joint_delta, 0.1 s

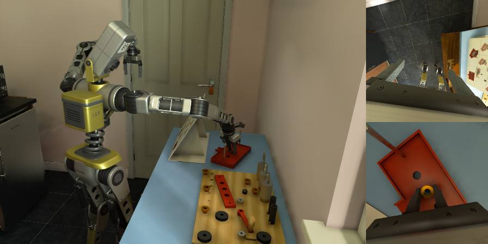R joints 96 75 -123 75 -89 47 24, 466 -557 898, 29 -11 -95, -37 -93 0, 30. L joints 129 28 -113 71 -57 98 -141, 497 180 1226, 0 0 -100, 0 -100 0, 110. Torso joints 464. Base. Camera -972 -1106 1626, 80 49 -35, 53 -85 3

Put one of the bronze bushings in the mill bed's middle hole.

R502502501504496502503510 L501500500500500501500500 B500500500
